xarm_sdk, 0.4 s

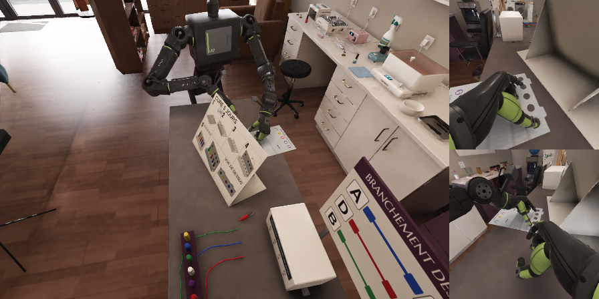R 461 -63 83, 7 63 -77, 99 -10 1, 30, tips 16 16 107, 16 78 107, 6 43 74, -10 40 66, -22 39 60. L 655 -64 32, -6 -60 -80, -99 10 0, 62, tips 15 5 125, 15 -99 126, 6 -43 74, -10 -40 66, -21 -39 60. Base. Camera 1287 -508 842, -59 27 -76, 42 91 0
right.set_servo_cartesian([461.1, -63.5, 82.8, 179.1, -39.3, 84.8])
right.set_gripper_position(262)
right.move_thumb(15.9, 16.1, 106.8)
right.move_index(16.1, 77.9, 107.3)
right.move_middle(6.1, 43.5, 74.3)
right.move_ring(-9.7, 40.1, 66.2)
right.move_little(-21.6, 38.9, 59.7)
left.set_servo_cartesian([654.8, -63.8, 32.4, -179.8, -37.2, -96.1])
left.set_gripper_position(548)
left.move_thumb(15.0, 5.5, 124.6)
left.move_index(15.0, -99.5, 125.5)
left.move_middle(6.1, -43.2, 74.4)
left.move_ring(-10.0, -40.1, 66.0)
left.move_little(-21.5, -39.0, 59.8)
base.move(0.0, 0.0, 0.0)

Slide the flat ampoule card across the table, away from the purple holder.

right.set_servo_cartesian([461.6, -62.0, 82.7, 179.1, -39.2, 84.7])
right.move_thumb(15.8, 15.8, 106.5)
right.move_index(15.5, 78.3, 107.3)
right.move_middle(6.2, 43.5, 74.4)
right.move_ring(-9.7, 40.1, 66.3)
right.move_little(-20.7, 38.9, 59.3)
left.set_servo_cartesian([654.4, -61.4, 31.8, -179.8, -37.2, -96.1])
left.set_gripper_position(544)
left.move_thumb(15.1, 5.3, 124.6)
left.move_index(15.0, -99.4, 125.6)
left.move_middle(6.1, -43.1, 74.2)
left.move_ring(-10.0, -40.2, 65.8)
left.move_little(-21.2, -39.1, 59.9)
